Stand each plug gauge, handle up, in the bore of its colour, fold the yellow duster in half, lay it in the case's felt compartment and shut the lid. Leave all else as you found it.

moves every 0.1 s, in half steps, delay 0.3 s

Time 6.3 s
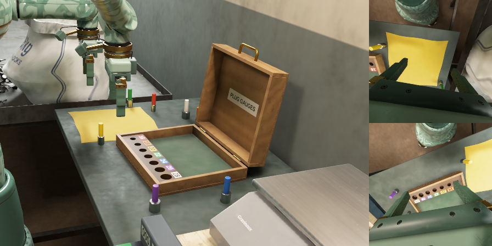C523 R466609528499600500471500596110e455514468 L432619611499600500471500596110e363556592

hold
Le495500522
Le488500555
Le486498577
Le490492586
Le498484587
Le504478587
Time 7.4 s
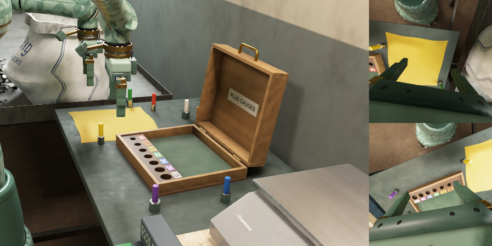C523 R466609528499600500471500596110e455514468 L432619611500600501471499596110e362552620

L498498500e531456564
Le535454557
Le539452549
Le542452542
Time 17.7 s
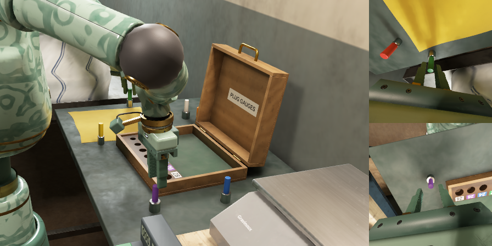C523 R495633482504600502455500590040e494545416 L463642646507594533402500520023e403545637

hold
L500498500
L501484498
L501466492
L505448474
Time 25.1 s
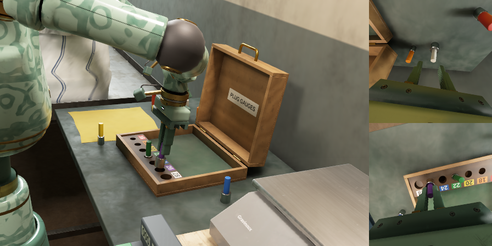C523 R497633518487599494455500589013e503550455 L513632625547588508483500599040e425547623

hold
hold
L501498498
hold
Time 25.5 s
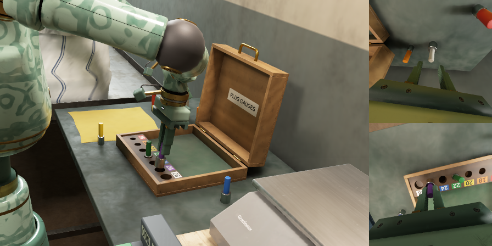C523 R497633518487599494455500589013e503550455 L513633626547588508483500599040e425547623

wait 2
R500506500499500502500 L499520497
R502514501 L501540498500500500490
R503512503 L500542500
R504506501501500496500 L500530500500500500492
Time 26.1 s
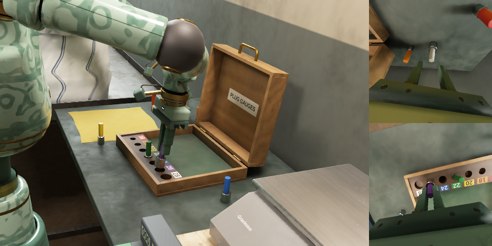C523 R497633518487599494455500589013e503550455 L514633625548588508483500599040e426548623

R498504499507500488500 L498518499
R493504495510500478500 L498508499500500500478e506500496
R491506495511500476500
R489510494509500482500
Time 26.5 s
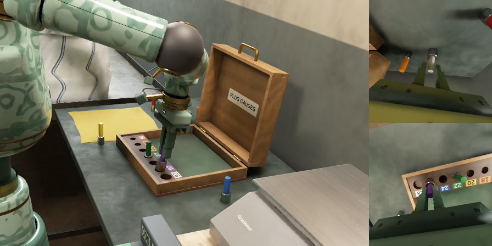C523 R497636518488599494455500589013e503551455 L514641625547588508483500599022e427554619

R493516497505500491500 L500500500
R494520498501500498500
R496514499
hold
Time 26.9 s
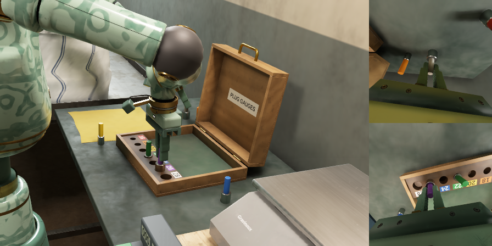C523 R496638518504600503455499589013e502553451 L514642625547588508483500599013e428553619

hold
hold
R496500499499500502512 L500480500
R496498499 L500458500
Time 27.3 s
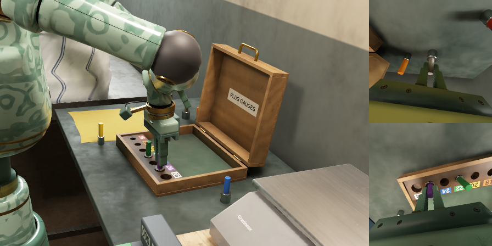C523 R496640518505600503455500589013e502554451 L514642625547588508483500599013e428553619

R498490499 L499428497
R498478499 L497410490
R498462499 L495414462500506500500
R505448498500498500515 L493436429499510502500e498448510
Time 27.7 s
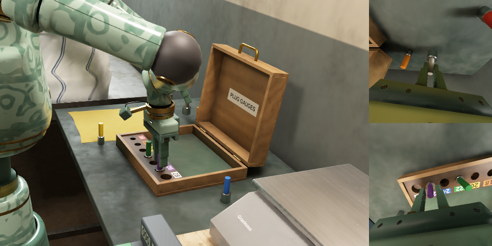C523 R495640517504600503455500589025e502554451 L514636625547588508483500599013e427550621

R530446483501498498500 L492464403500516504500
R557454468501500496500 L490488390502522505500
R578472459503502493500 L490498385502526505500
R590486453504502491500 L489500387500528506500
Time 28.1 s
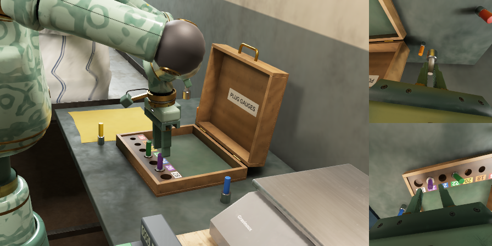C523 R497631517504600503454499589040e503549450 L513620615547588506488500599013e424538626

R596494450504500489500 L487500386500528506500e533494470
R596500450504500489500 L487500386502530507500e537492463
R593510452506500489500 L487498386502532507500
R583520454505500491500 L487498386502530507500
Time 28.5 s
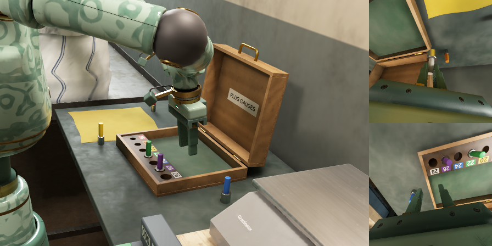C523 R517626506511599506455500589040e503542437 L510620586543590497511498599013e431536620

R559530469 L489500387502530507500
R532534482500500496500 L488500389502532507500
R511522493 L487498388500530506500
R503506499 L487498388500530506500e537502435
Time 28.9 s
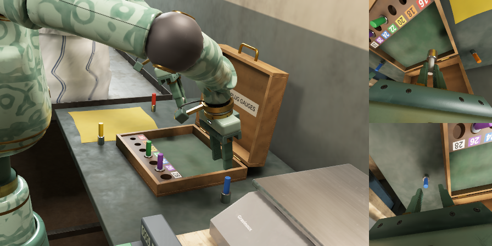C523 R535630497517598509455499589040e501544432 L508620561536593489534498594013e440536610

L487498388500528504500
L488498389500528504500
L488500389502526505500
L488502391500524504500
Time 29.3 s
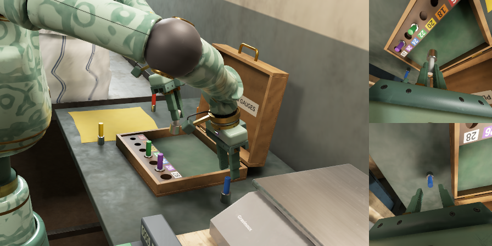C523 R537633496518598509455500589040e501545433 L505620536528594482555500584013e448537596

L489524404501518503500
L491544422499512502500
L493554455
L497550484
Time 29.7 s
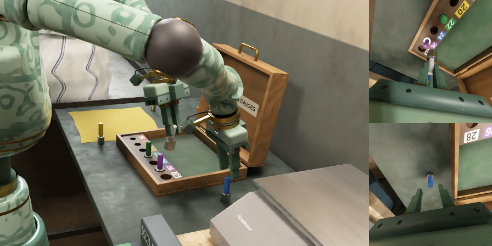C523 R537633496518598509455500589040e501545433 L503621515521595479568501574013e452540583

L500530500
hold
hold
hold
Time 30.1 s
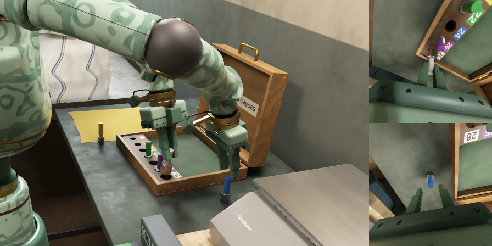C523 R537633496518598509455500589040e501545433 L502632507520595478570502571013e452549572

hold
hold
L499498502
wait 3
R497520501 L499506497502500501500
R499540502500500500490 L498514493
R499542502 L501512492503500499500
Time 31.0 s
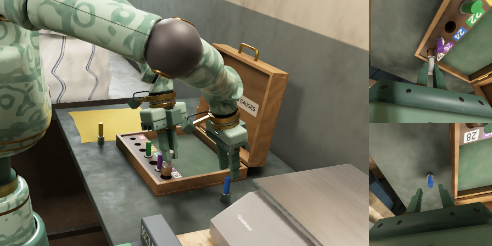C523 R537633496518598509455500589040e501545433 L502632507520595478570502571013e451550572

R499532502502500501487 L504506495500500496500
R500516500 L497504501491500490500e499498521
R498506499500500500478 L493504506483500483500
R500502500 L493506508481500482500
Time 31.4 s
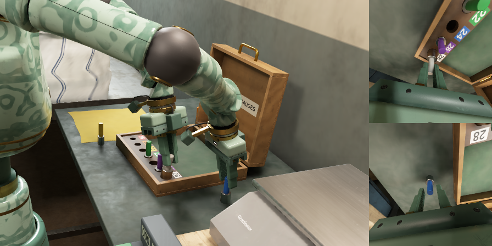C523 R537642497517598509455500589022e500550436 L503635506521596479570501571013e451552569

L490508509484500485500
L492516505
L495522502
L495514502
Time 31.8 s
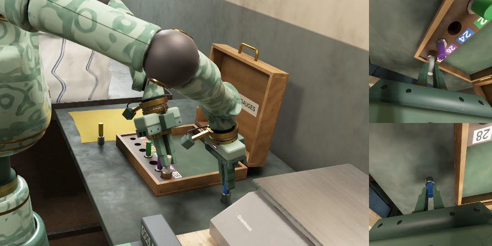C523 R537642497517598509455500589013e500550436 L501636507533588466570501571013e449553579

hold
hold
L500498500500500500500
hold
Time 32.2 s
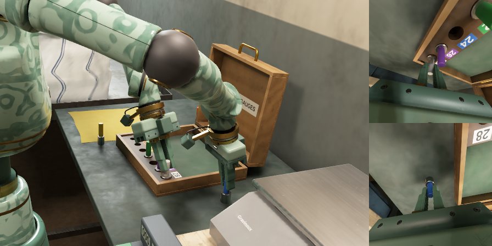C523 R537642497517598509455499589013e500550436 L501639507534588466570500571013e449555579

hold
hold
R498490499 L497500501501500503512
R498478499 L497500503
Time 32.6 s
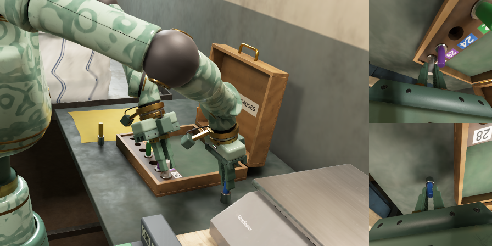C523 R537642497517598509455500589013e500550436 L501639507534588466570500571013e448556579

R499462502 L495492502
R497452501 L497480501
R495440502 L500464500
R490434505499500502500 L498450506
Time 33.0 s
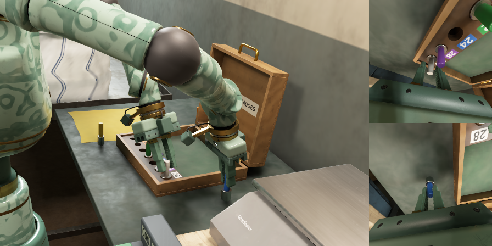C523 R537638497517598509455500589013e501548435 L501639507533588466570501571025e449555580

R474438518498500506500 L496448533500496500500
R454450532495500507500 L494456562500490500500
R439468543495500507500 L491470586500486500500
R430484549496500509500 L488486600500482500515e476476576
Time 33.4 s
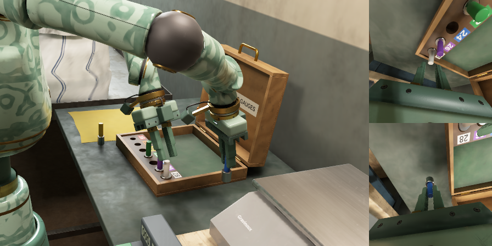C523 R535626498517598509455500589013e501542432 L501630509533588466570501571025e450551582

R428494550496500509500 L488496605499480502500
R425498551496500509500 L490498605500478500500
R423500552496500509500 L490500605500476500500
R423500552496500509500 L488500605500476500500
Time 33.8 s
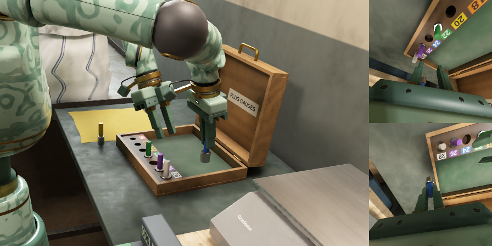C523 R520620508510599505455500589013e503539439 L499625531538588471559501581040e444543602

R426504549496500509500 L488500605500476500500
R431512547495500507500 L490500605502474501500
R440530541497500507500 L492500606502474501500e455488547
R449544532498500506500 L495498605501474498500e453486544
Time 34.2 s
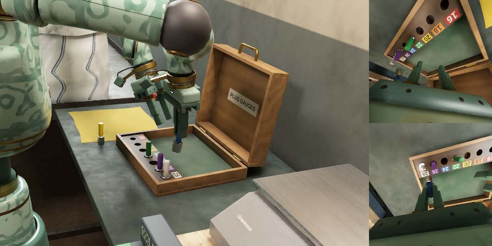C523 R503621520503600502455500589013e505541450 L496625555543588478544501590040e434542617

R471548519 L502498603500474500500
R489542507 L513500603502476501500
R498524499 L531500599502476501500
L548500589500476500500
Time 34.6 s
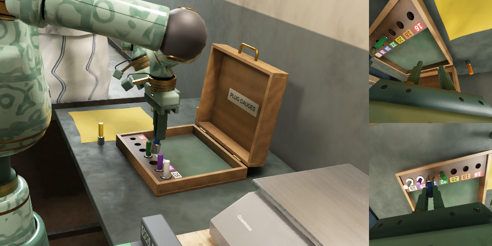C523 R492630527500600499455500589013e503547461 L496625578546588488525501597040e424540626

L567498577501478498500
L580500564501480498500
L582508554500484500500
R500500500499500502500 L577518544501490498500
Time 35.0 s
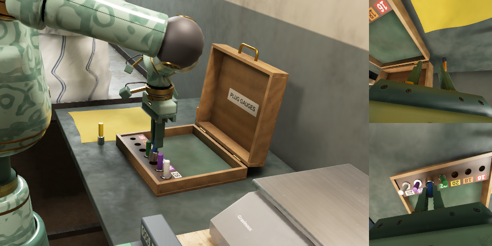C523 R492633527500600500455500589013e503549461 L506625598548588496507500600040e423540627

L555530529503494499500
L529536515e525532462
L511522504e512516479
hold
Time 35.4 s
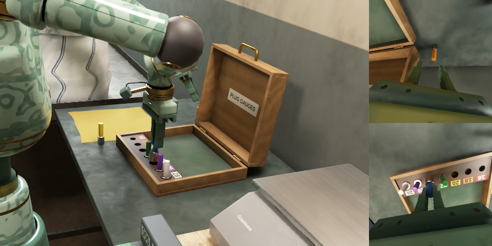C523 R492633527499600500455500589013e503549461 L522630609548588501498500600040e432546617

L499500497
hold
hold
hold
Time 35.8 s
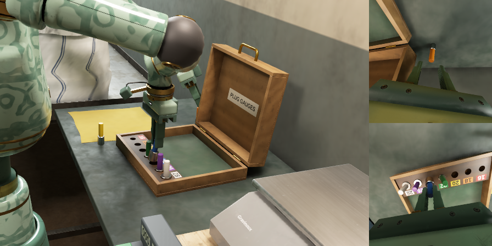C523 R492633527499600500455500589013e503549461 L523632609548588501498500600040e434549614

L501498498
hold
hold
hold
R502506501 L500520500
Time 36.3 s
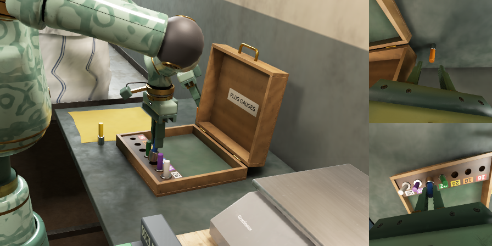C523 R492633527499600500455500589013e503549461 L523633609548588501498500600040e434549614

R506512502 L502540501500500500490
R506512502501500498500 L502542501
R504506501501500496500 L502530501500500500492
R498504499507500488500 L500518500
R494504498510500478500 L501506498501500498478
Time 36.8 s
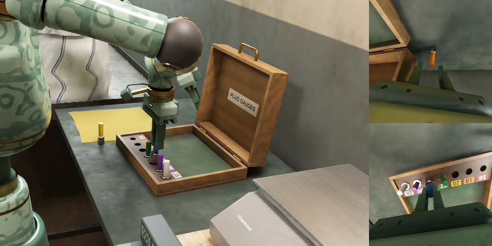C523 R493634527499600500455500589013e503550462 L523637609548588501498500600030e435552612

R491506495511500476500 L500502500
R489510494510500480500 L500502500498500499500
R493516497
R496520499 L498502499500500500500
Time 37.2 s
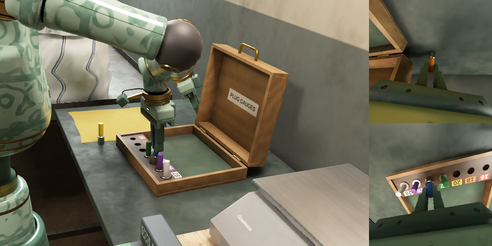C523 R493636527511599505455500589013e502551460 L524642609548588501498499600013e435556609

R496514499
hold
hold
hold
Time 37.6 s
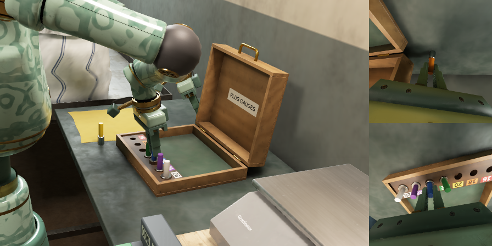C523 R492639527518598508455500589013e502553460 L524642609548588501498500600013e435556609

R496498499499498502512 L496482499
L494462493
R498490499 L481442476e494440538
R500478500 L464438454500498504500
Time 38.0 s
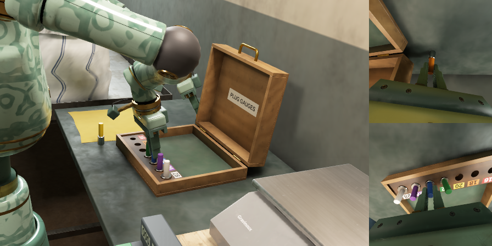C523 R492640526517598509455500589015e502554460 L523641609548588501498500600013e435555610

R498462499 L447452435499494508500
R500450496500498500515e508474486 L438472421498492510500
R503454480500488500500 L432486413498490510500
R507466464501476498500 L433496411498490512500
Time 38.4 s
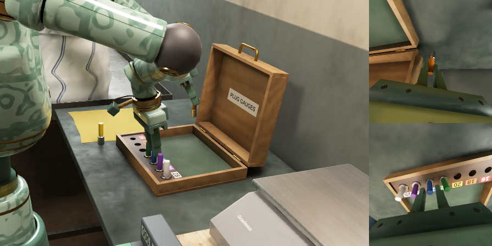C523 R491635526517598508455500589025e503551459 L517629600546589502496500600013e433542618

R508474460501470498500 L433500411500490513500
R508476460500470500500 L431502410500488513500
R507476464500476500500 L431502412498488512500
R505480470500482500500 L431502412498490512500e526494469
